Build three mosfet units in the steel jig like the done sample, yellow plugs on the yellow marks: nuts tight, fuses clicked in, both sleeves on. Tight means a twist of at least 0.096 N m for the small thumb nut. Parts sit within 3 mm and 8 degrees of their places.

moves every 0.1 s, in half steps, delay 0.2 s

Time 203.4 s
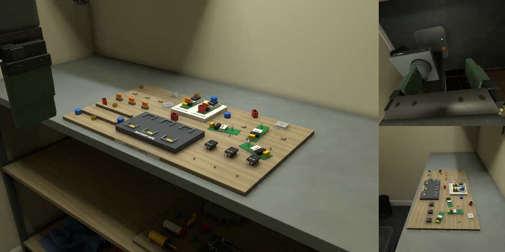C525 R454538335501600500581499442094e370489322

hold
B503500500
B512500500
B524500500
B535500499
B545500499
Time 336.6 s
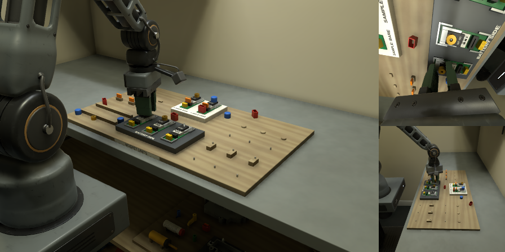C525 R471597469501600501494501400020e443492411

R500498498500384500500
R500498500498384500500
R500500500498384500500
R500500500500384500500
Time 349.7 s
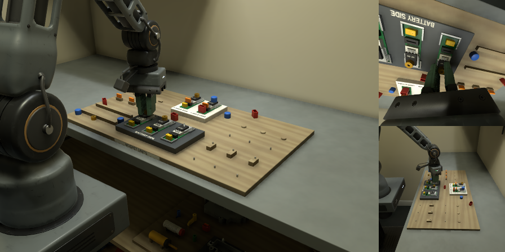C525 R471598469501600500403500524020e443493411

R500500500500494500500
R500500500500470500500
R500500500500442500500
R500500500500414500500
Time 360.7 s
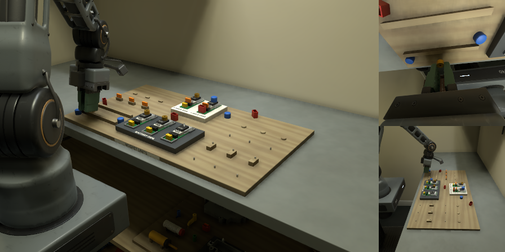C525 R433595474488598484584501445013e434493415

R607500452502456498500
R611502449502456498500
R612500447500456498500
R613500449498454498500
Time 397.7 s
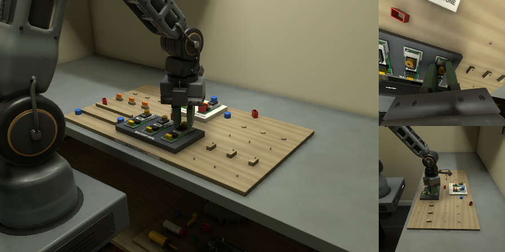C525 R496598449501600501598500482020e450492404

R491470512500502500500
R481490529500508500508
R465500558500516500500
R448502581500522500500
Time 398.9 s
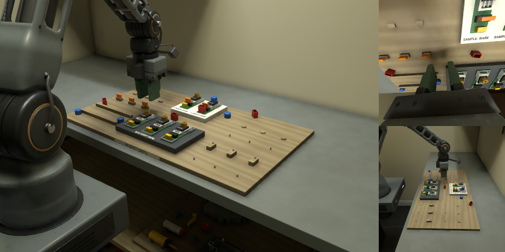C525 R468597491501600500581500442028e445499424

R491508514
hold
hold
hold
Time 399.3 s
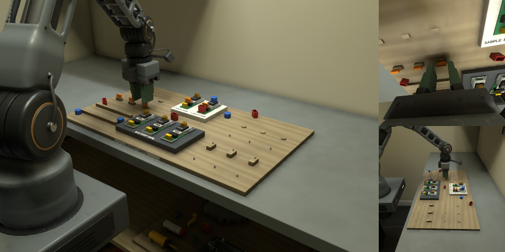C525 R465599495501600501578500438028e444501428

hold
R502506500500502500500
R502514500
R500516500
R500514498
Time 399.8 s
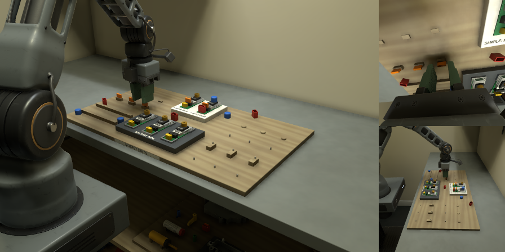C525 R465600495501600501578500437028e444502429

R500510500
R500508500
hold
hold
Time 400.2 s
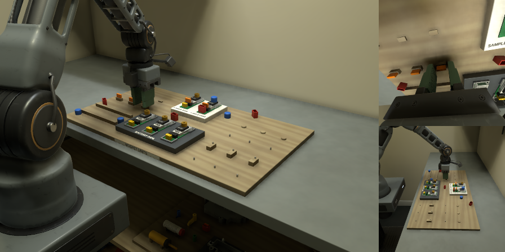C525 R465603496501600501578500437028e445503430

R500498500500500500473
hold
R500500500
hold
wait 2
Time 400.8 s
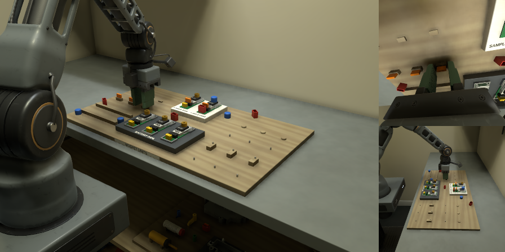C525 R465603495501600501578500437022e445503430

hold
hold
R500478500
R501456496
R506448483
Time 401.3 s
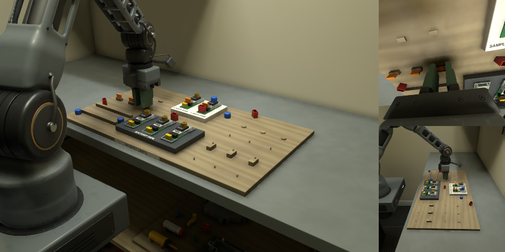C525 R465603495501600501578500437018e444502429

R515454467500498500500
R529472435500496500500
R539492404500494500500
R545500389
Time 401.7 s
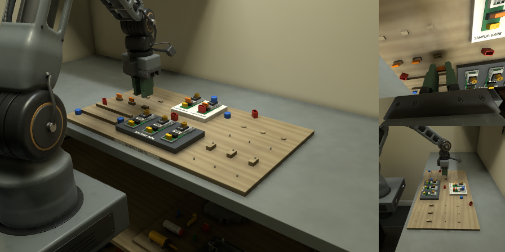C525 R468592490501600502578500438018e444496420

R547500385500498500500
R547500385
R547500385498502500500
R543502397498506500500
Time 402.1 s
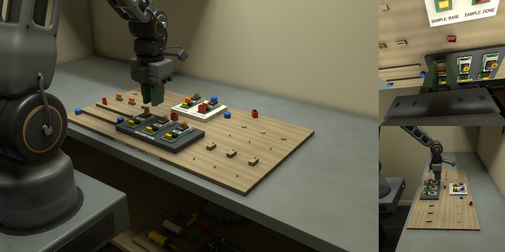C525 R478592466500600502580501440018e443490404

R536502412498506500500
R526506436498504500500
R516512463
R508516483498502500500
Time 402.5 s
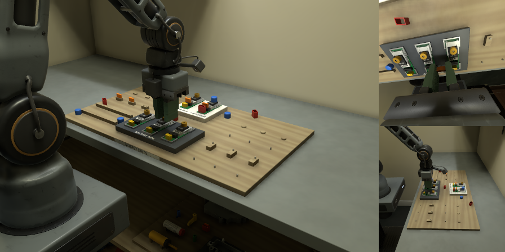C525 R487592444500600502578501437018e442488396

R503514495
R502508500
hold
hold
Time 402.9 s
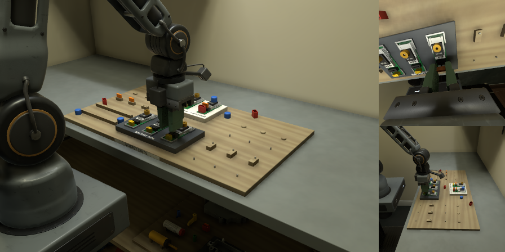C525 R489595441501600501577500436018e443489397

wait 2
R498504500
R498510500502500498500
R500510500
R500508500
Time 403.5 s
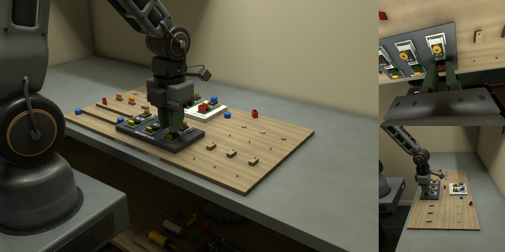C525 R488596441501600501577500436018e443489397

R500512500
R500516500
R500518500
R500520500
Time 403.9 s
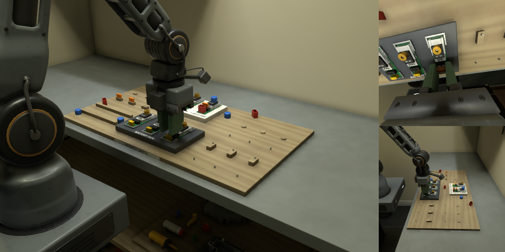C525 R488597441502600502577500436018e444489397

R500520500
hold
hold
hold
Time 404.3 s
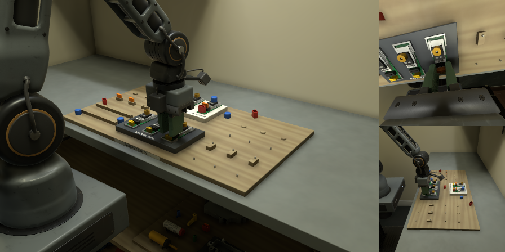C525 R489598441502600503577500436018e444489398

R500520500
R500524500
hold
hold
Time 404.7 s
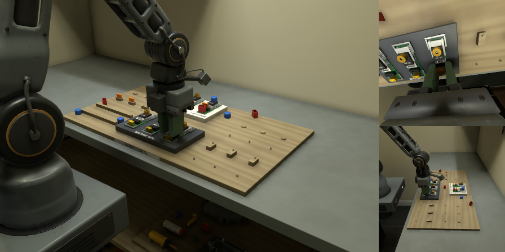C525 R489599441502600503577500436018e445489399

hold
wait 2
R498508498
R498502498
hold
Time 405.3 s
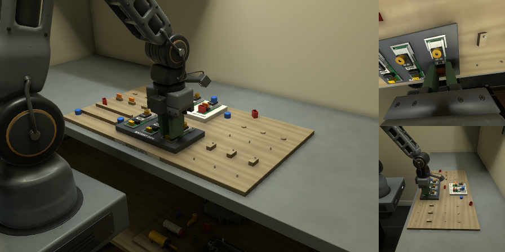C525 R489599441502600503577500436018e445489398

R498502498500500500510
R500500500500500500507
hold
hold
hold
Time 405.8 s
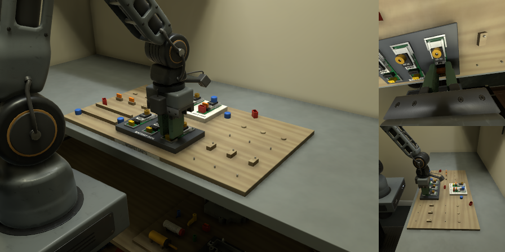C525 R489599441502600502577500436018e445489398

hold
hold
hold
R500480500
R498460502
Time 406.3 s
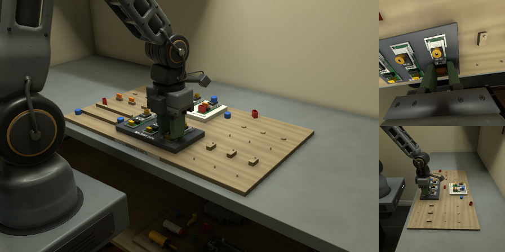C525 R489599441502600502577500436025e445489398

R493458513500498500500
R485468533500496500503
R468484565498494500500
R454496590498492500500
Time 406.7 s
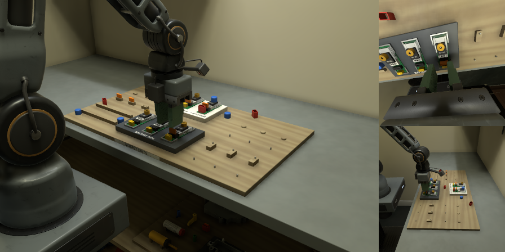C525 R487591445502600502578500437025e440488395

R447502603500494502500
R444500607502496502500
R442500608
R441504610
